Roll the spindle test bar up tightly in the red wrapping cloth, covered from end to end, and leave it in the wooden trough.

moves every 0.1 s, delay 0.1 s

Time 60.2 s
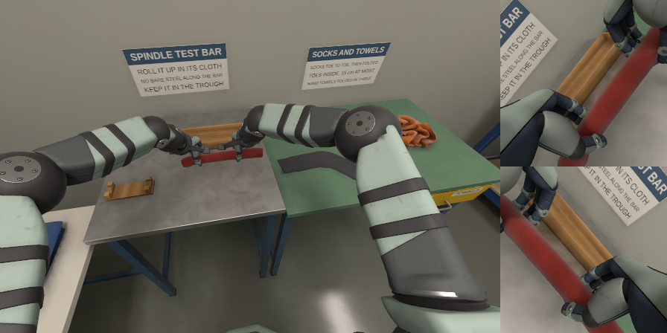C548 R491630382490599497474500597019t514518605i516551606m503549606r490549603e549554311 L461631376511599500499500400022t516482605i518446606m504448608r489455603e428558289

Lm500515493 B546504500
B547504500
B547504501
B545503501
B541503501
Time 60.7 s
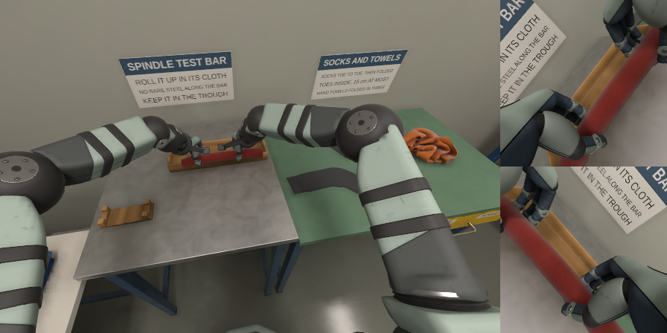C548 R491630381490599497474500597019t514518605i516552606m503549606r490549603e549553310 L461631376511599500499500400022t516482605i518446606m502448608r489455603e428557288

B535503500
B528502500
B520501500
B511501500
hold
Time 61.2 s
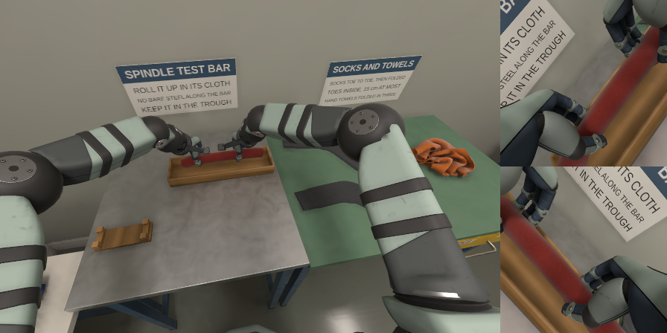C548 R491630381490599497474500597019t514518605i516552606m503549606r490549603e549553311 L461631375511599500499500400022t516482605i518446606m502448608r489455603e427557289

hold
hold
R501499499
hold
Rt502533488
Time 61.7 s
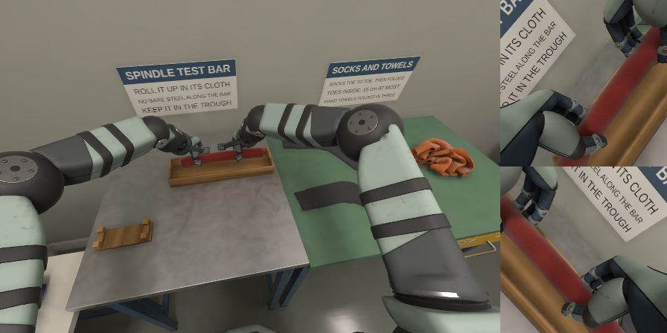C548 R491630381490599497474500597020t514518605i516552606m503549606r490549603e549553313 L461631376511599500499500400022t516482605i518446606m502448608r489455603e427557291

hold
hold
Ri500481492 L500498497
R501498498500500500500
L500499499500500500500
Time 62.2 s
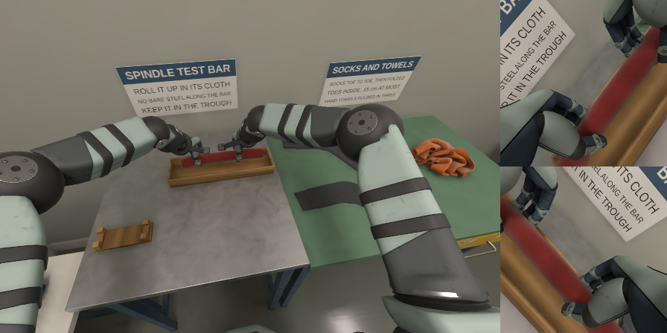C548 R491630381490599497474500597020t514518605i516552606m503549607r489549603e549553313 L461631375511599500499500400022t516482605i518446606m502448608r489456603e427557291

L500499499
R501505498 L501506498
R502514497 L502514497
R503519498 L502518499
R502517500500501500500 L501517501500500500500
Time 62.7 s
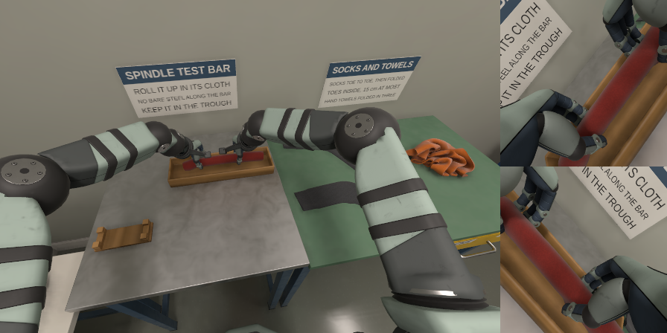C548 R492634381490599497474500597020t514518605i516552606m503549607r490549603e549555313 L461636376511599500498500400022t516482605i518446606m502448608r489456603e427559291

R501513502 L500513502
R500510504 L499510503
R499508504 L498508504
R499507504 L498508504
R500507505 L498507505
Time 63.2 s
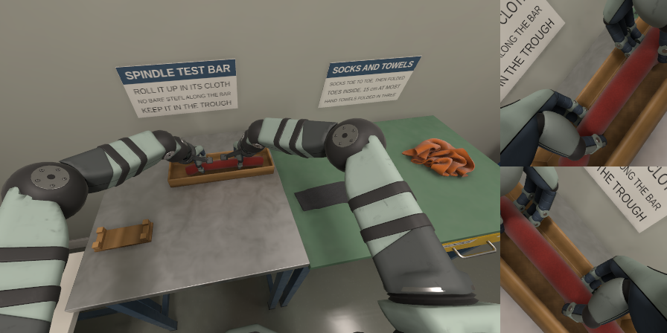C548 R491642383490599497474501597020t513518605i516552606m503549607r490549603e547561314 L461643378511599500498500400022t516482605i518446606m502448608r489456603e430565293

R500507505 L499507504
R500504502 L499505502
hold
Lr502507497
Lt500466488r502507497
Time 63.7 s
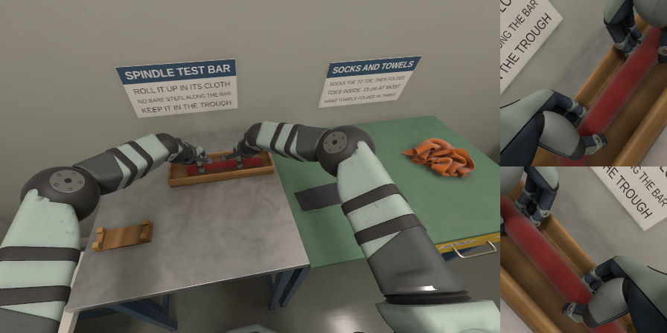C548 R491645386490599497474500597019t513518605i515552606m503549606r490549603e544565315 L461646380511599500498500400022t516482605i518446606m502449608r488455603e432569294

R501498499
hold
R501499498t503532489i501482493m501489495 Lt500467488i499519493
R501498497t502523493i502490496m500496497r500500499 L500498497t498475493i499511496m501507496r501499499
R501498496t501508499i502503499m500507499r500508499 L500498496t497491498i500499499m501495498r500490500
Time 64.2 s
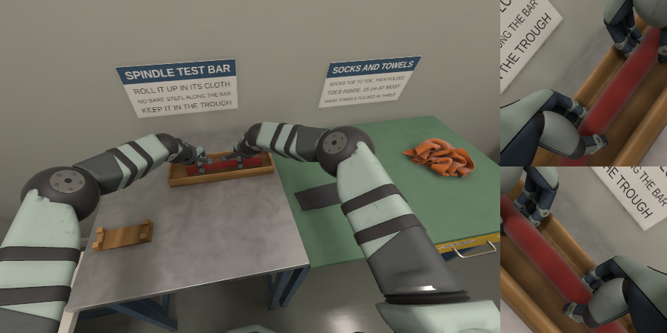C548 R491645386490599497474500597019t512518605i516552606m503549606r490549603e544565315 L461646380511599500498500400022t517483605i518447606m502449607r489456603e432569294

R501497496t500498500i501510500m500513499r500510499 L500498495t496501499i500491499m500492497r500486500
R501497496t500496500i500510499m500513499r500510499 L500498495t496503499i500491499m501489498r501483499
R501497495t500495500i500508499m501510499r500511499 L501498495t497505500i500493500m501490499r501487499
Rt500497500i500504500m500504500r500506500 Li500496500r500494499
R501500496t500499500i500501500m500499500r500502500 L501499496t500501500i500499500m500499500r500499500
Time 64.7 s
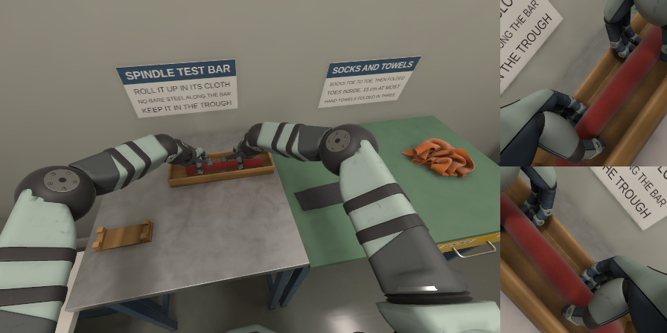C548 R491645385490599497475500597036t513516604i518564605m503565605r489563602e545564315 L461646379511599500498500400036t512484604i518436605m504436605r490436602e431568294

R501500496i500499500m500498500 L501499496i500501500
R501496496 L501495497
R500490496i500499500 L501490497
R500482497 L500482497i500501500
R501476498 L500477497i500501500
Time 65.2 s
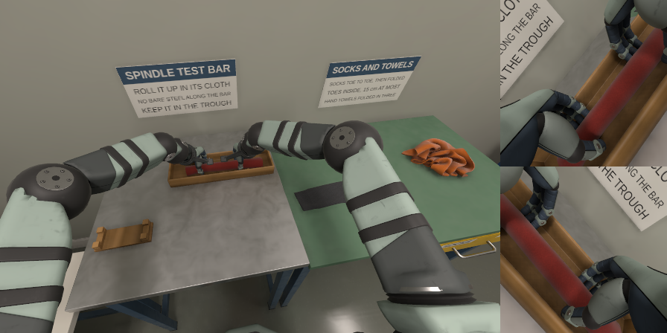C548 R491642383490599497475500597036t513515604i518564605m504563605r489564602e546562315 L461643378511599500498500400036t513485604i518436605m503436605r490436602e430566293

R501473498 L500473497
R503473496 L499472495
R510472488 L495471485
R518471480 L490472475e475480485
R526473472e536476491 L485473465
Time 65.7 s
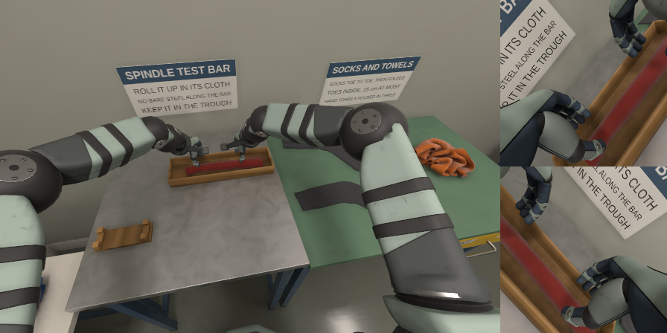C548 R494629380490599497475500597035t513515604i518563605m504563605r489564602e550553312 L460630374511599500498500400035t513485604i518437605m503436605r490436602e427556290

R530476467 L483477458
R532479465 L483479456
R532479466 L483479457500501500500
R532479466 L482479457
R529481469 L484481461
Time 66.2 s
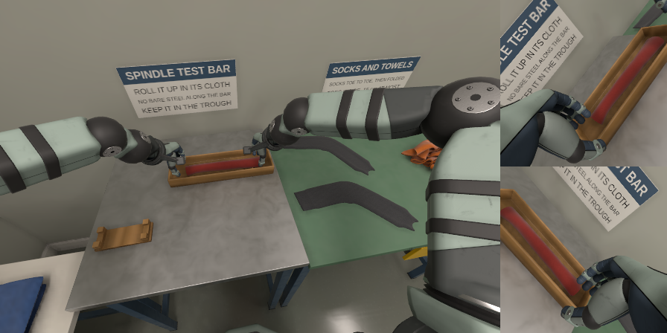C548 R510617364490599498475500597035t513515604i518563605m504563605r489564602e571540305 L450618353511599501498501400035t513485604i518437605m503436605r490436602e408545276

R517489481 L491489476
R506496494 L497496492
hold
hold
hold
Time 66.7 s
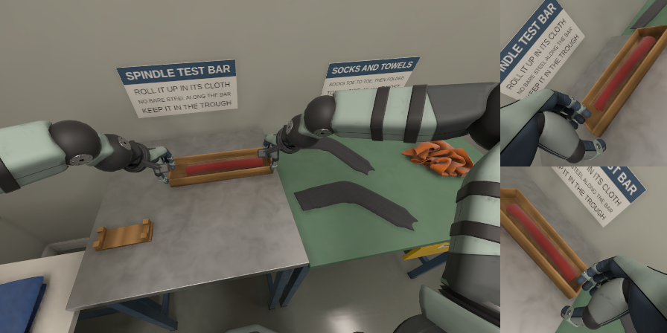C548 R517613358490599497475500597035t513515604i518563605m504563605r489564602e580536300 L447614345511599500498500400035t513485604i518437605m503436605r490436602e401542268

hold
R500498496 L501498497
R500498497 L500498497
hold
R500499499 L500499499
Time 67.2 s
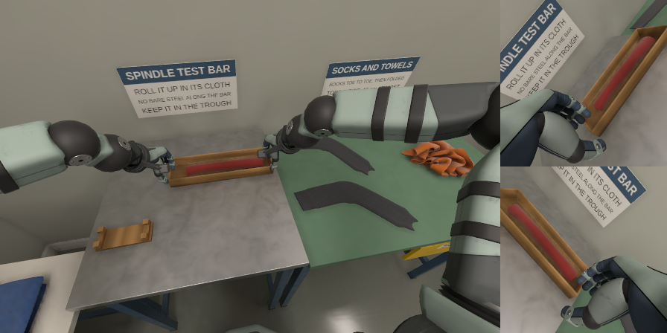C548 R516612357490599497475500597035t513515604i518563605m504563605r489564602e580535300 L447613345511599500498500400035t513485604i518437605m503436605r490436602e401542268

hold
hold
hold
hold
hold
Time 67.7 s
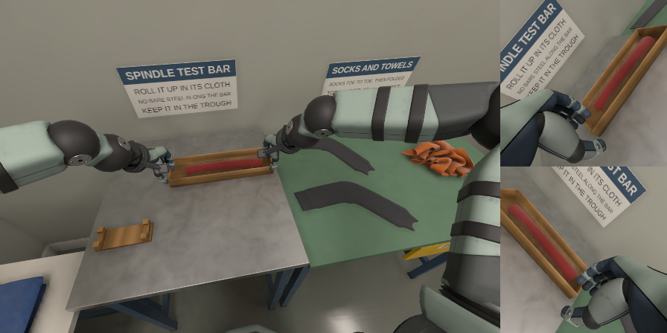C548 R516612357490599497475500597035t513515604i518563605m504563605r489564602e580535299 L447613345511599500498500400035t513485604i518437605m503436605r490436602e401542267

hold
hold
hold
hold
hold
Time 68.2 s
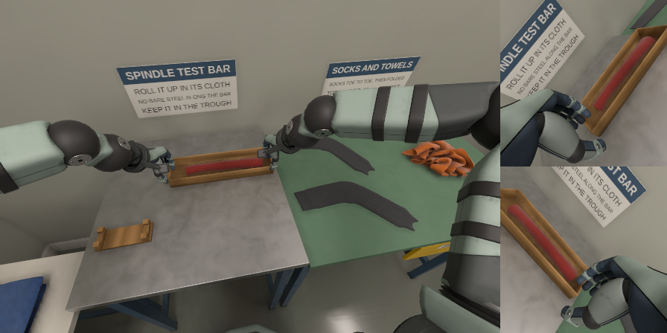C548 R516612357490599497475500597035t513515604i518563605m504563605r489564602e580535299 L447613345511599500498500400035t513485604i518437605m503436605r490436602e401542267

done
